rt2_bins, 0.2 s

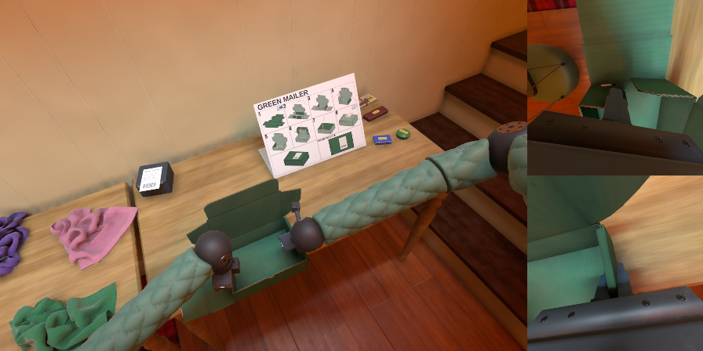R 670 -113 810, 48 0 -88, 0 -100 0, 9. L 620 120 835, 5 0 -100, 95 -31 5, 0. Base. Camera 239 74 1659, 64 -18 -75, -39 -92 -11

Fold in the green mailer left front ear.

0 128 128 128 128 128 128 255 124 115 128 132 129 56 255 128 128 128
